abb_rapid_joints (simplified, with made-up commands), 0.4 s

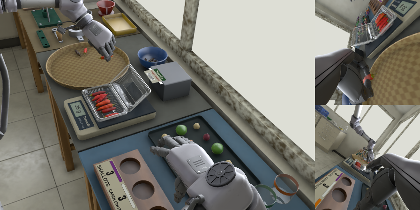R joints -5 25 117 92 -87 -67, 350 -156 887, 0 50 -86, 0 86 50, 96, tips 15 -12 123, 26 105 124, 5 106 125, -16 106 122, -40 102 103. L joints -8 51 95 90 -57 -91, 433 442 809, 37 2 -93, -26 96 -8, 1, tips 15 -34 108, 22 -56 109, 5 -43 68, -12 -41 61, -27 -38 55. Torso joints 468. Base. Camera 108 -492 1432, 39 65 -65, 88 -47 6
T_ROB_R: MoveAbsJ [-4.5,25.3,116.8,91.6,-87.3,-67.3], v10, fine, tool0;
T_ROB_R: g_MoveTo 96.0;
T_ROB_R: Set_thumb [15.0,-12.1,123.1];
T_ROB_R: Set_index [25.9,105.4,124.4];
T_ROB_R: Set_middle [5.0,106.3,125.3];
T_ROB_R: Set_ring [-16.1,106.2,121.7];
T_ROB_R: Set_little [-39.7,102.0,103.2];
T_ROB_L: MoveAbsJ [-7.9,51.0,95.0,89.6,-56.8,-91.3], v10, fine, tool0;
T_ROB_L: g_MoveTo 0.7;
T_ROB_L: Set_thumb [15.3,-33.8,108.2];
T_ROB_L: Set_index [21.6,-55.6,109.4];
T_ROB_L: Set_middle [5.0,-43.4,68.3];
T_ROB_L: Set_ring [-11.5,-41.1,60.7];
T_ROB_L: Set_little [-27.3,-38.4,54.8];
Set_torso [467.8];
Set_base [0.0,0.0,0.0];

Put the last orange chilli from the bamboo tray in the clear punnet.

T_ROB_R: MoveAbsJ [-4.5,25.6,116.9,91.7,-87.2,-67.3], v10, fine, tool0;
T_ROB_L: MoveAbsJ [-25.7,47.4,118.4,71.7,-45.5,-72.9], v400, fine, tool0;
T_ROB_L: g_MoveTo 0.0;
T_ROB_L: Set_thumb [16.2,-37.7,107.2];
T_ROB_L: Set_index [21.6,-51.6,107.4];
T_ROB_L: Set_middle [5.0,-44.4,66.3];
T_ROB_L: Set_ring [-11.5,-42.1,58.2];
T_ROB_L: Set_little [-27.3,-39.5,52.8];
Set_base [0.0,-0.2,0.0];
